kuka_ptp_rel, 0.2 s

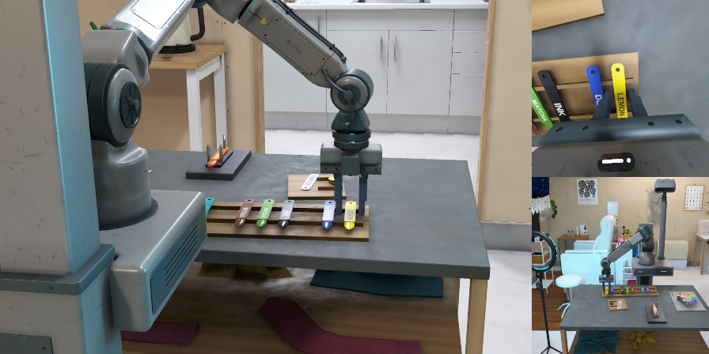R joints 4 61 -55 107 67 51 83, 414 -341 27, 0 0 -100, 4 -100 0, 31. Torso joints 565. Base. Camera -912 -427 508, 94 17 -30, 18 -98 -2

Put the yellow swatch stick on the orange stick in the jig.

PTP_REL {A1 0.01, A2 0.06, A3 0.03, A4 -0.03, A5 0.02, A6 0.00, A7 0.01}
GRIP(12.0)
